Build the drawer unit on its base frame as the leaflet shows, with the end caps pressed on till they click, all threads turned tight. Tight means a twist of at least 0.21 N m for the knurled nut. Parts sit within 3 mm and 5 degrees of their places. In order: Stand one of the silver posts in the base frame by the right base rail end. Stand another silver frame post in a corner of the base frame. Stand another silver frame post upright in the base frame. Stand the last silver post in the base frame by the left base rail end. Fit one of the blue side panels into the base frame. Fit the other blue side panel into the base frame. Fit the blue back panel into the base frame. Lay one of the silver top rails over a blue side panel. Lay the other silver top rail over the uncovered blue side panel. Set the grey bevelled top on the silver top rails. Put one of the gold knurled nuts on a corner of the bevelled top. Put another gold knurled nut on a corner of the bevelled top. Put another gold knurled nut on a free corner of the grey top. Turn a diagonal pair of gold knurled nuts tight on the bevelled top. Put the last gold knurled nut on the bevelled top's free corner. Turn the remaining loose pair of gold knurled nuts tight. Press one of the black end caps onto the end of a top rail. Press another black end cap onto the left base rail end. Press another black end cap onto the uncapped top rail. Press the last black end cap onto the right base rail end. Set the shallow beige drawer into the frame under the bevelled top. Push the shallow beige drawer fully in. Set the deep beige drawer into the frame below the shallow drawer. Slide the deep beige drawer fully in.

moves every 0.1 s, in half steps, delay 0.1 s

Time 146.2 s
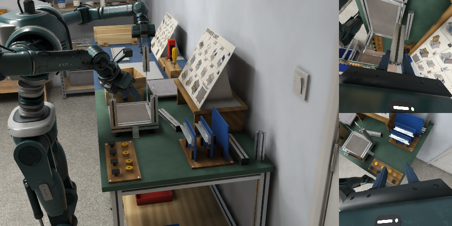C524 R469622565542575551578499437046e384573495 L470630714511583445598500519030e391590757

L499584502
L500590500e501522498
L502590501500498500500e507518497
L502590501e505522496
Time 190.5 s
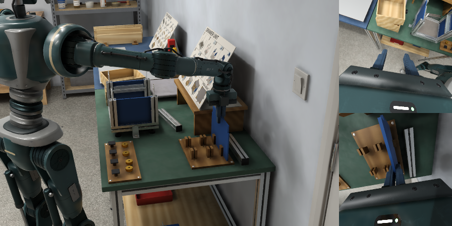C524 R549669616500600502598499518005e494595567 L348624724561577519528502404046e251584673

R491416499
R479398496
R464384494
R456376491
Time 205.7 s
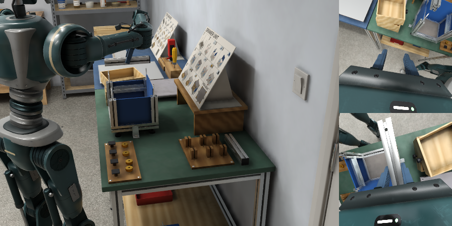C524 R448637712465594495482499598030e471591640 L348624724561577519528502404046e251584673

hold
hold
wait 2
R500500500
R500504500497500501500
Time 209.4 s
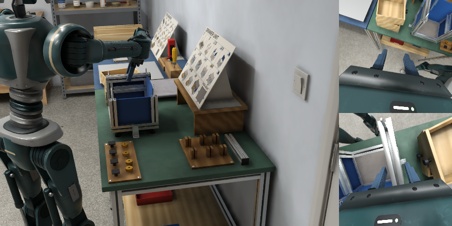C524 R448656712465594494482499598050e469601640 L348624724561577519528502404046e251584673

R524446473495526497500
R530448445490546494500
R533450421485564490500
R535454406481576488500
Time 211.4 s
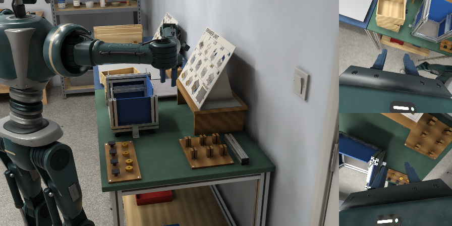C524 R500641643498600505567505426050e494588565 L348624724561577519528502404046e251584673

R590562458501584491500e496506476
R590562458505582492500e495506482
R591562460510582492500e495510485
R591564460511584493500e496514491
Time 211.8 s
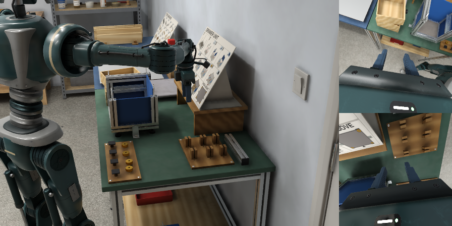C524 R519654634506600505513504401050e493590561 L348624724561577519528502404046e251584673

R591562460513584494500e499510497
R591562460516584493500
R591562460516582493500
R591562460514582492500
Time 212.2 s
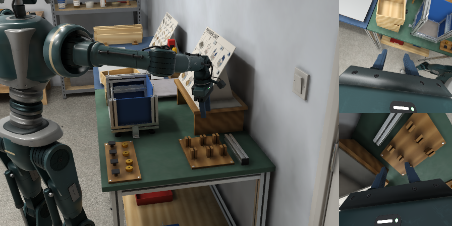C524 R538667625513599508455513412050e493592560 L348624724561577519528502404046e251584673

R591562460514582492500
R585558463514578492500
R574550469513568494500
R560540476510554495500
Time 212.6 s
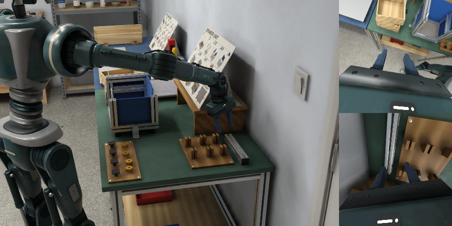C524 R557680617522597508415523453050e494597566 L348624724561577519528502404046e251584673

R543528484508540495500
R524516492504524498500
R509506496
hold
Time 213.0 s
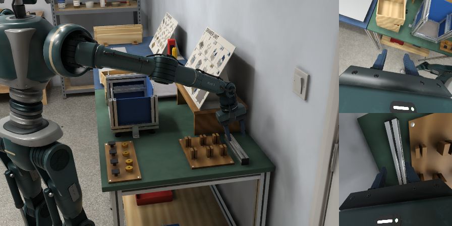C524 R566687612526596506405527483050e494602572 L348624724561577519528502404046e251584673

hold
R499516502
R501532503
R501546503502500501500
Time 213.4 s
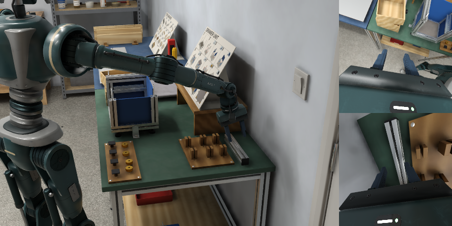C524 R567688612526596506405527483050e494603573 L348624724561577519528502404046e251584673

R500550500
R500544500
R500534500
R500518500
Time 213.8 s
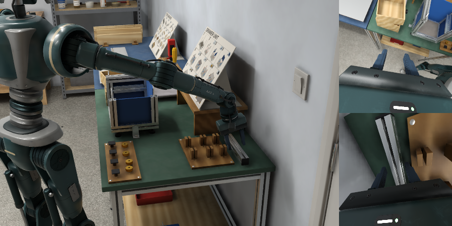C524 R567697612526596506405527483050e493610578 L348624724561577519528502404046e251584673

hold
hold
R500500500500500500460
R500500500500500500460
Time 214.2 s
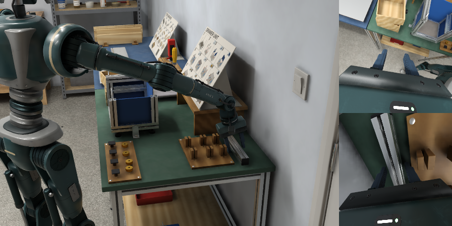C524 R567700612526596506405527484050e493611580 L348624724561577519528502404046e251584673

R500500500500500500460
R500500500500500500464
hold
R502506501
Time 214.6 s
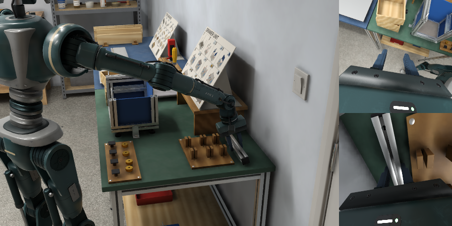C524 R566699612526596506405527484030e493611580 L347624724561577519528502404046e251584673

R502502501
R502484501e505480492
R500460500500498500500
R490426496497492501500
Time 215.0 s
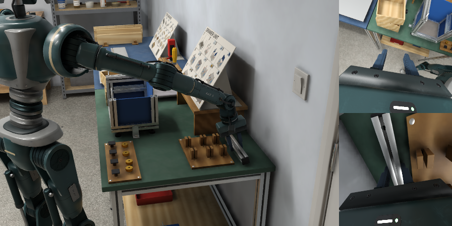C524 R566698613526596506405527483030e493610579 L348624724561577519528502404046e251584673

R479402496496482502500
R471386494493474503500
R465380492492468505500
R460378492492464505500
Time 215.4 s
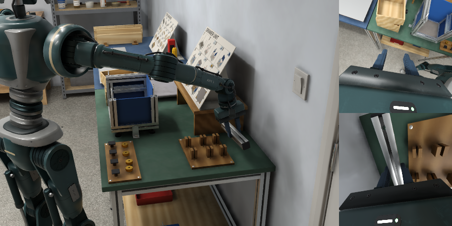C524 R563680612524597507407525472030e494598567 L348624724561577519528502404046e251584673

R459376493492464505500
R457378494490464505500
R452382498490462505500
R434396508491458506500
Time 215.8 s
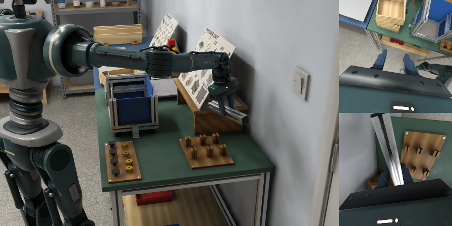C524 R554655610520598506417520448030e491591554 L348624724561577519528502404046e251584673

R413414518491456506500
R395444531491458506500
R385470541492460505500
R380490547494462506500
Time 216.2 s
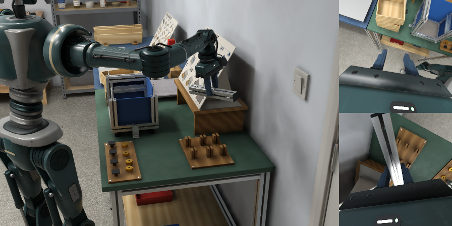C524 R537637614515599505436514425030e488588548 L348624724561577519528502404046e251584673

R379498549493462507500
R379500549495462508500
R378500551496462507500e512492526 Le501500498
R376498550496462507500e514492535
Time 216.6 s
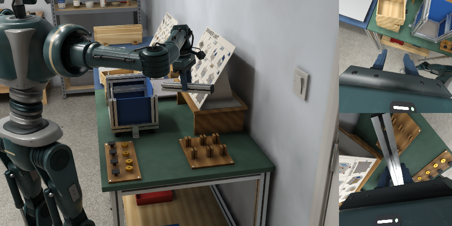C524 R513636623511599504458508410030e489588549 L348624724561577519528502404046e251584673

R376498550496462507500e517492548
R379500549496464507500e520494558
R380500555496464507500e523492576
R387500563496464507500e524494593
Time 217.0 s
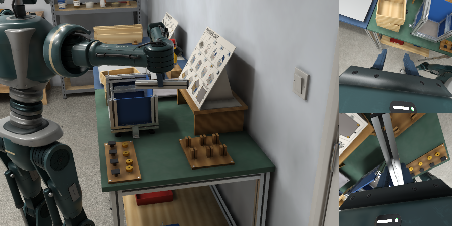C524 R488636634506600503483504402030e492587558 L348624724561577519528502404046e251585673

R395500573498462506500e518492611
R410500578498466506500e511492613
R427504575498470506500e504494602
R453514553500480504500 Le502496501
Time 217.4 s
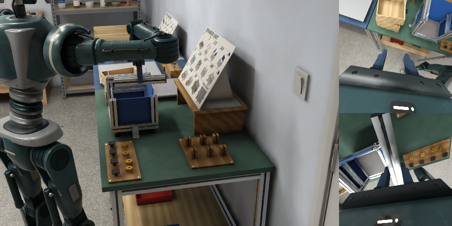C524 R466637648502600502509502400030e496585579 L348624724561577519528502404046e251585673

R476524527501490503500
R492520509502496501500
hold
hold
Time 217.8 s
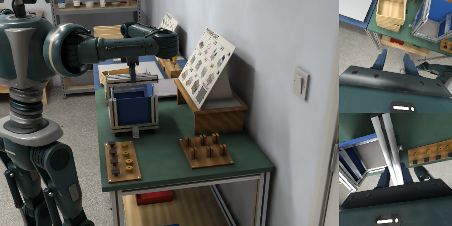C524 R459640656499600502518502402030e496585589 L348624724561577519528502404046e251584673

hold
R500500500
R500504500497500501500
R500508500
R500508500
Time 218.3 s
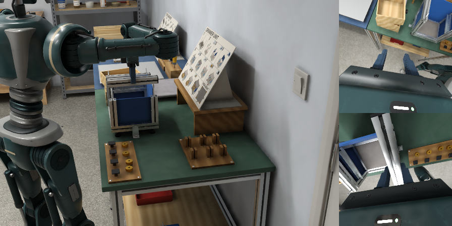C524 R459641656499600501518501402030e496586589 L348624724561577519528502404046e251584673

R500508500
R500508500
R500510500
R500510500
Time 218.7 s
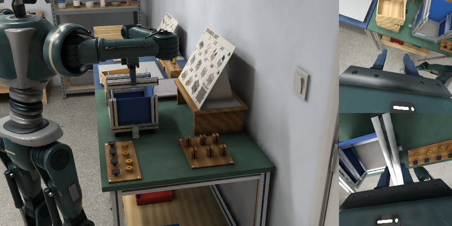C524 R460643656499600501518501402030e496586590 L348624724561577519528502404046e251584673

R500508500
R500508500
R500506500
hold
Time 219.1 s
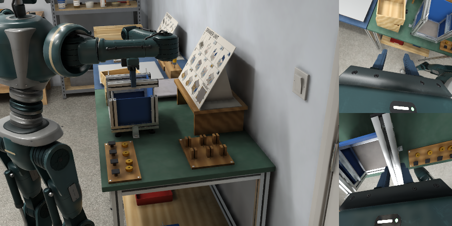C524 R460645656499600501518501402030e496587590 L348624724561577519528502404046e251584673

hold
hold
R498518499
R498536499
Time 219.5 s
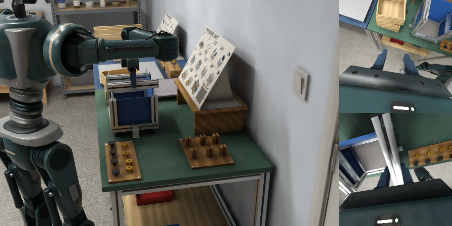C524 R460646656499600501518501402030e496588590 L348624724561577519528502404046e251584673

R500544500
R502536501
R500528500
R500520500
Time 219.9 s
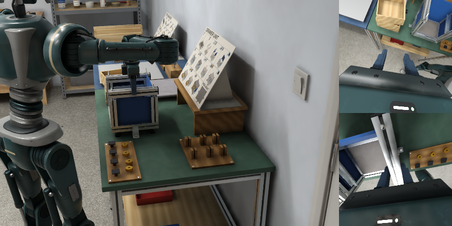C524 R460654656499600501518501402030e496591590 L348624724561577519528502404046e251584673

hold
R500502500
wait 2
R500500500500500500517
hold
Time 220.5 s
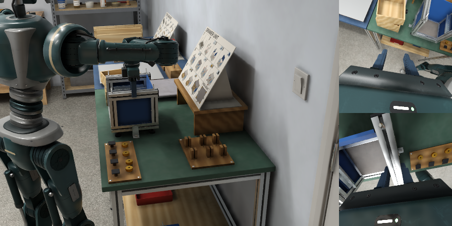C524 R460656656499600501518501402030e496592590 L348624724561577519528502404046e251584673

hold
hold
R500492500
R500472500
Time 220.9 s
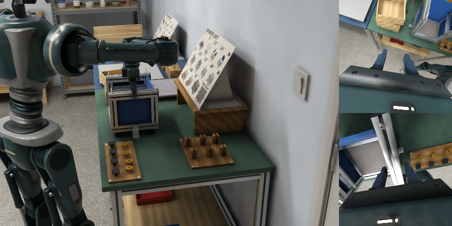C524 R460656656499600501518501402047e496592590 L348624724561577519528502404046e251584673

R504454498504492500500
R512444489513474499500
R523444479521456497500
R531450470529440495500
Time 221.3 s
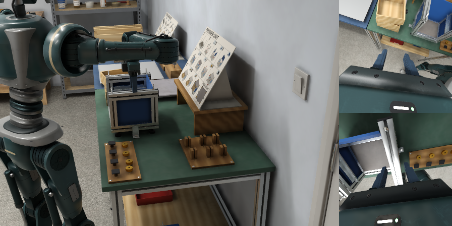C524 R461648655500600505526505404047e496589586 L348624724561577519528502404046e251584673

R536456466533432492500
R537460464535428489500
R536458466536428485500
R536458466534430479500
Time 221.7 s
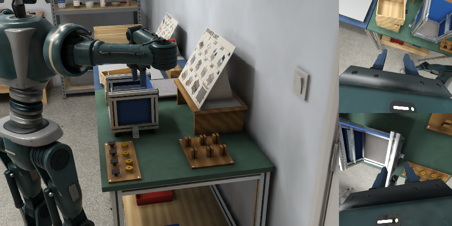C524 R468638648499596527567521428047e494588563 L348624724561577519528502404046e251584673

R536456466535432475500
R536458466537434471500
R535460467535440470500e438506404
R531464470531448470500e441510425
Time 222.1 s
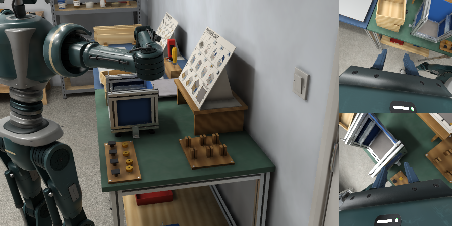C524 R475629641497586550595518474047e483588539 L348624724561577519528502404046e251584673

R524470477525458475500e450514447
R517478485518470483500
R511488490512482489500
hold
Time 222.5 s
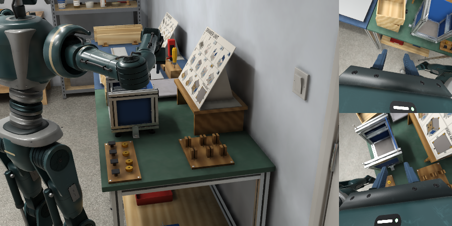C524 R481622635495577564600502506047e473590527 L348624724561577519528502404046e251585673

R501498498501498498500
hold
R500500500
hold
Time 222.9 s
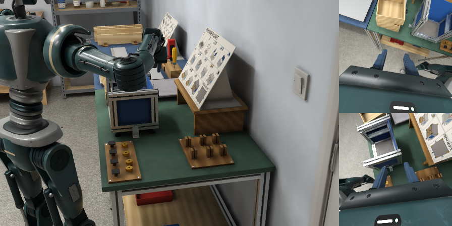C524 R481622635494575566600499509047e471590525 L348624724561577519528502404046e251585673

B501502498
B502504497
B503507495
B503510493
B504512491
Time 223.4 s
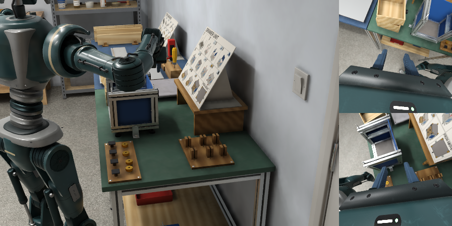C524 R481622635495575566600500508047e470590526 L348624726561577519527502404046e251585676

B505514489
B506516488
B507519486
B508521485
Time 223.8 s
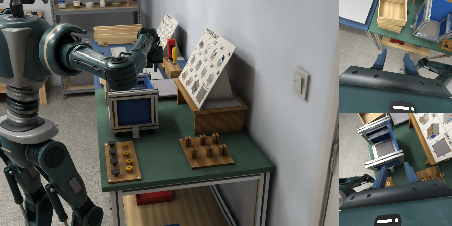C524 R478622636497575566600500505047e464590528 L348624731561577517524502403046e249585684

B509523483
B509525481
B510527479
B511529478
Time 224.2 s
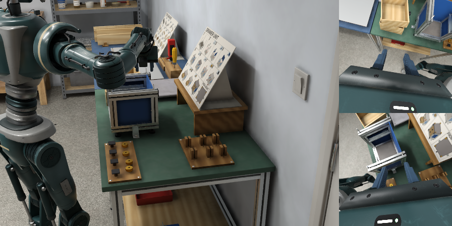C524 R474622639500575566600500501047e454590531 L348624740562577514520502402046e247585698

B512530477
B512532476
B513534475
B514535474
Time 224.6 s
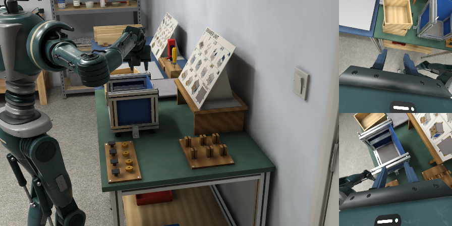C524 R468622643504575566600500494047e442590536 L350624752563577510513502401046e246585716

B514536473
B514537472
B515539471
B516539470
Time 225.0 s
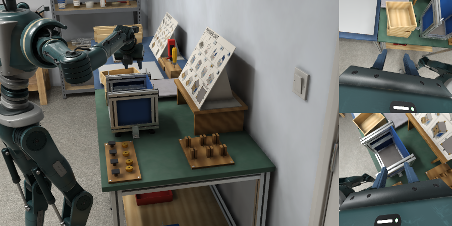C524 R462622648510575565599500486047e427590544 L352624766563577505505502400046e246585738

B516540469
B516541469
B516541469
B516541469
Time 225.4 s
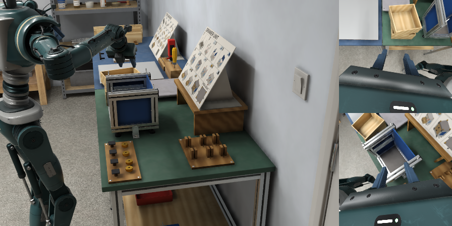C524 R455622654515575564597500477047e411590553 L357624781564577499496502400046e249585763

B516542469
B516542469
B516542468
B516541468
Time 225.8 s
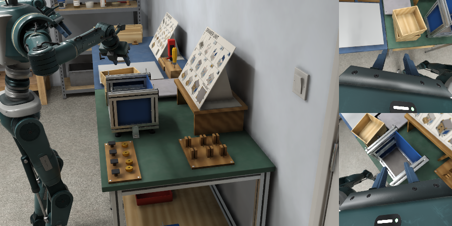C524 R449622661521575562595500469047e396590565 L362624796563577493487502401046e253585788

B516541469
B516541470
B516540470
B515539470
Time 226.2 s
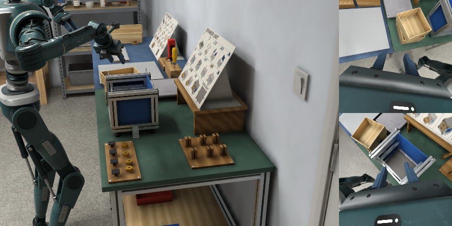C524 R444622668527575560592500460047e382590577 L370624811562577488478502402046e260585813

B515538471
B514537472
B514536473
B513534474
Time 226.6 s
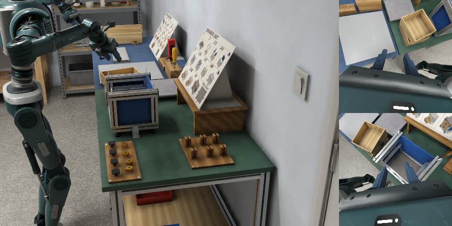C524 R439622676532575558588499452047e370590590 L377624824561577482470502405046e269585835

B513533475
B512532476
B512530477
B511528479
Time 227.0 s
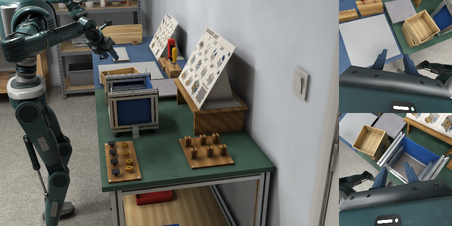C524 R436622682536575555584500446047e361590602 L385624835560577478463502407046e278585854

B510526481
B509525482
B508522483
B507520485
